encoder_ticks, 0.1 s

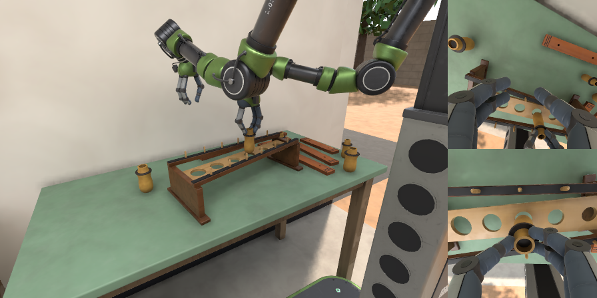R joints -44 14 90 33 -80 126, 411 175 207, 0 1 -100, 15 -99 -1, 18, tips 0 -17 146, 12 17 146, -12 19 147. L joints 20 23 95 43 -110 110, 579 328 312, 0 0 -100, 37 -93 0, 32, tips 0 25 146, 12 -24 147, -12 -24 147. Torso joints 797. Base. Camera -305 623 475, 84 -40 -38, -45 -89 -4
1551,2208,3073,2419,1138,3483,18,0,-17,146,12,17,146,-12,19,147,2276,2309,3133,2540,792,3302,32,0,25,146,12,-24,147,-12,-24,147,797,0,0,2048

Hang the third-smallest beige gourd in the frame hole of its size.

1551,2215,3037,2417,1151,3474,3,0,-6,142,12,9,144,-12,9,144,2276,2309,3132,2541,792,3302,32,0,26,145,12,-24,146,-12,-24,146,797,0,0,2048
